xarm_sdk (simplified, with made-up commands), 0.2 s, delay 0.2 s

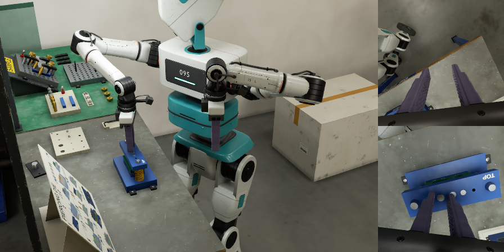R 361 -101 969, 0 0 -100, 78 63 0, 25. L 350 299 1136, 0 0 -100, 78 62 0, 44. Base. Camera 1433 1108 1994, -66 -56 -51, -64 77 -2
right.set_servo_cartesian([360.6, -101.1, 968.8, -179.9, -0.1, 128.7])
right.set_gripper_position(165)
left.set_servo_cartesian([350.2, 299.1, 1136.0, 179.8, 0.0, 128.6])
left.set_gripper_position(293)
base.move(0.0, 0.0, 0.0)

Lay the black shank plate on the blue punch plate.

right.set_servo_cartesian([375.0, -120.0, 990.8, -179.8, 0.1, 128.7])
right.set_gripper_position(318)
left.set_servo_cartesian([350.4, 299.4, 1136.0, 179.7, 0.1, 128.6])
base.move(-0.1, 0.0, 0.0)
